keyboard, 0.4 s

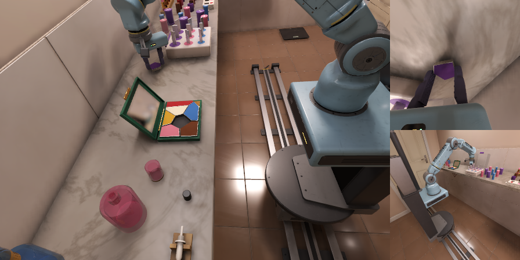R -197 349 633, -1 100 -1, -88 -1 -47, 40. Base. Camera 1261, -9 74 67, 99 12 0

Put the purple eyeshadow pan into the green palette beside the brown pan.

> d16 r31 s36 q12 x5
